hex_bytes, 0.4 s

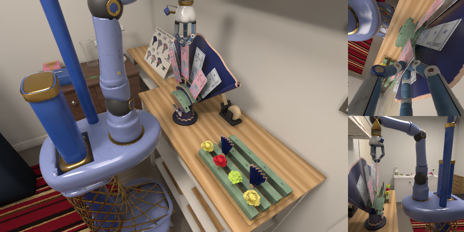R 43 306 837, 0 100 1, 89 -1 45, 0, tips 0 -8 146, 6 4 146, -5 4 146. Base. Camera 754, -1 65 76, 100 2 0

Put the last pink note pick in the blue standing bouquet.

8C487F87E7C77DA7FFFE0800800800800800800800800800800800800
